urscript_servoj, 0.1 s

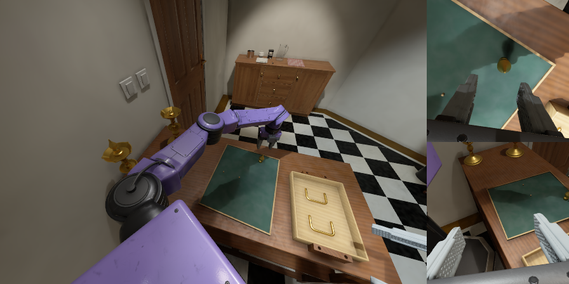R joints 145 77 41 126 -6 -71 123, 374 -142 370, -13 83 -55, 97 21 9, 94. L joints 87 25 81 46 64 97 37, 665 259 152, 1 3 -100, 71 -70 -2, 54. Torso joints 817. Base. Head 48 46. Camera 105 59 734, 46 51 -72, 74 -67 0
servoj([2.5306, 1.3374, 0.7183, 2.1924, -0.1065, -1.2347, 2.1415]) # right
rq_move(0) # right
servoj([1.5179, 0.4410, 1.4114, 0.8087, 1.1199, 1.6911, 0.6481]) # left
rq_move(108) # left
set_torso([0.817])
set_base([0.000, 0.000, 0.0000])
set_head([0.8330, 0.8069])

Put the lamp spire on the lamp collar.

servoj([2.5301, 1.3367, 0.7186, 2.1929, -0.1056, -1.2336, 2.1407]) # right
servoj([1.4954, 0.3677, 1.4247, 0.6805, 1.1469, 1.6869, 0.5871]) # left
